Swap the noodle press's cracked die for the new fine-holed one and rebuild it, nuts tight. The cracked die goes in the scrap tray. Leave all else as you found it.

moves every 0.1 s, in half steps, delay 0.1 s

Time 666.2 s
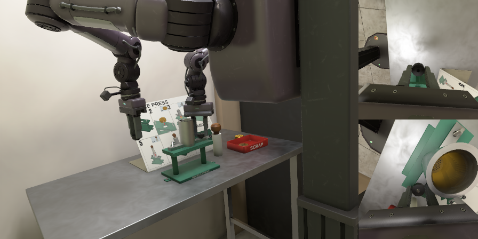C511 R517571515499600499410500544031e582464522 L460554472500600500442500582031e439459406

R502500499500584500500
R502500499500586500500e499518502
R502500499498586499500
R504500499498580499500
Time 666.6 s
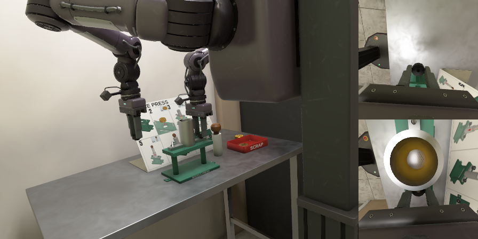C511 R517571516499600500453500589031e583468523 L461554472500600500442500582031e439459406

R504498499500572500500
R502500499501564498500
R502500499500552500500
R502500499500540500500
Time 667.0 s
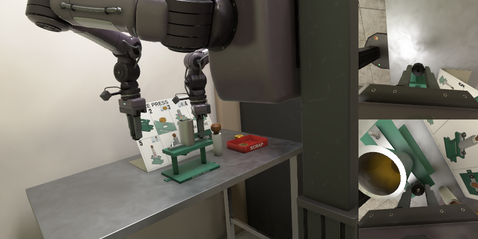C511 R517571516500600500502500600031e585472524 L461554472500600500442500582031e439459406

R502500499498530499500
R501500498500516500500
R501500498500506500500
hold
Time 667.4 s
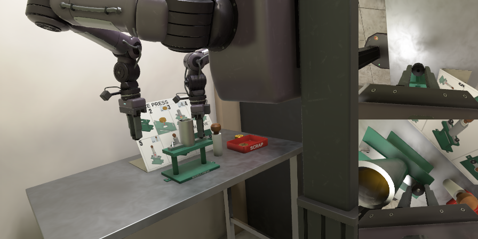C511 R517571516500600500520500598030e585473524 L461554472500600500442500582031e439459406

hold
R502498499500514500500
R502498499500528500500e496500499
R502498499500532500500
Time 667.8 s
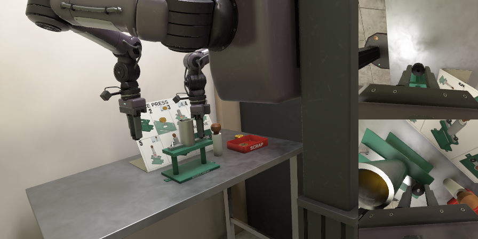C511 R517571516500600500527500596030e585473524 L461554473500600500442500582031e439459406

R502498499500532500500
R502498499500522500500
hold
R501498498499506502500
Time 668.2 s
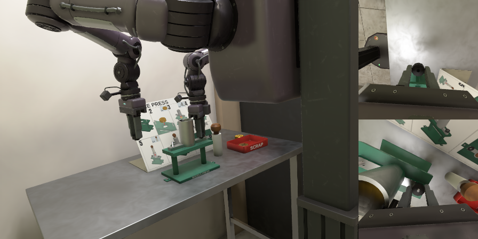C511 R517571516500600500542500591030e585474524 L461554472500600500442500582031e439459406

hold
R502500499500504500512
hold
hold
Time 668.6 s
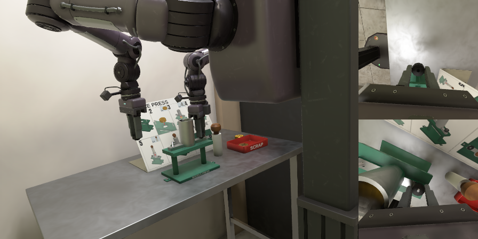C511 R517571516500600500542500591030e585474524 L461554472500600500442500582031e439459406

hold
hold
R502498499
hold
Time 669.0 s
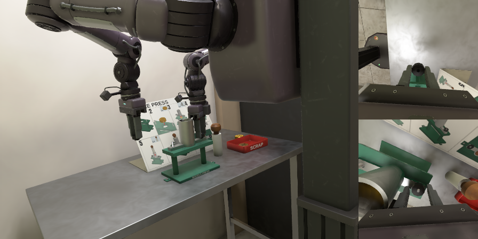C511 R517571516500600500544500590042e585474524 L461554472500600500442500582031e439459406

hold
R501472498e500480500 L522500516500474500500
R502444501500498500528e499452496 L546502535500444500500
R509428511500488500500e508432492 L566502549500422500500e528500572
R520426524500474500500e519432491 L576504558500408500500e536500580
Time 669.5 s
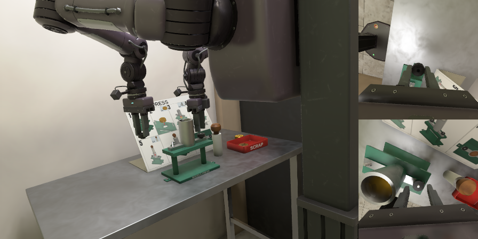C511 R517561517500600500540500592042e586465524 L469555479500600500416500555031e442459416

R536448549499448502500e533450494 L579502561500400500500e544502582
R550482569500422500500e539476500 L577506558500402500500e548506577
R553498581500412500500e539492502 L567512551502416501500e542518565
R553502581500412500500 L552520539502434501500e532526550
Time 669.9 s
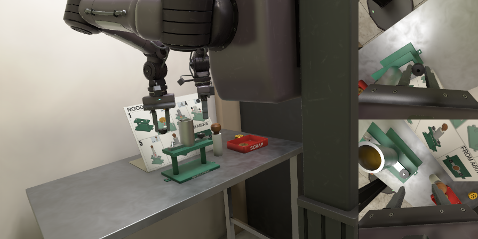C511 R529555533499600499480501598070e596457523 L487557494499600500402499481031e452461432

R548506569500420500500 L526526519500462500500
R537512556502434501500 L507528504501486498500
R521522530502460501500 L501520496
R508524508502482499500e492522506
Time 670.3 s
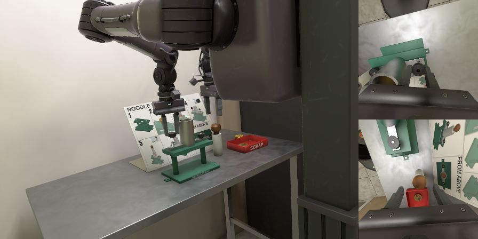C511 R535559544499600499443500582070e601457523 L489562496500600500405500469031e454465436

R502516501e493516504
R501504498500500500500
hold
R499498496
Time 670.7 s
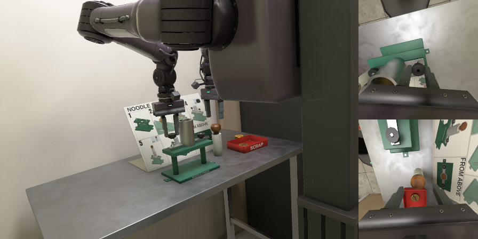C511 R535560544500600499442500581070e600459524 L489562496500600500405500470031e454465436

hold
hold
R499498496 L497500495
R500498494
hold
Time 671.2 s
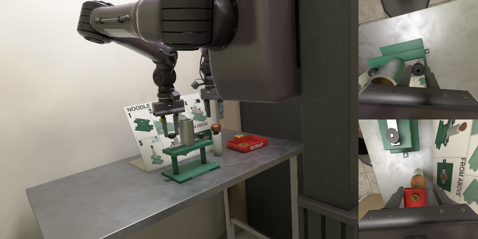C511 R535560544500600499442500581070e600459524 L489562495500600500405500470031e454465436

R499498498 L499498498
hold
hold
L501502496
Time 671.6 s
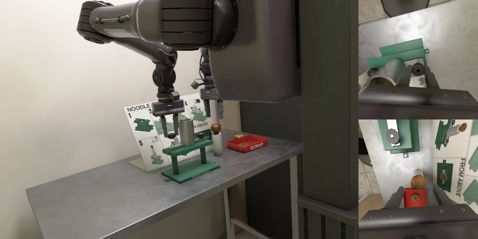C511 R535560544500600499442500581070e600459524 L489562495500600500405500470031e454465436

R501498496 L501506496
L499508498
L499508498501500502500
L501510498
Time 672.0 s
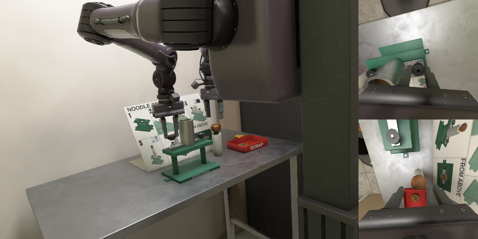C511 R535560544500600499442500581070e600459524 L488564495500600500405500470031e454466436

L501510498
L499510498
L499510496
L499510496
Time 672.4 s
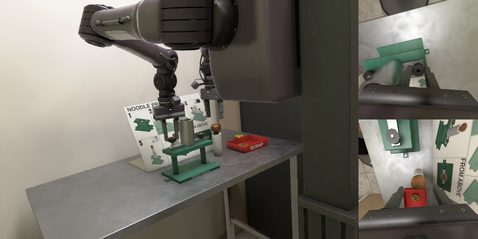C511 R535560544500600499442500581070e600459524 L488567495499600500405499470031e454468437

L501510498
L501510498
L501510498
L501508498
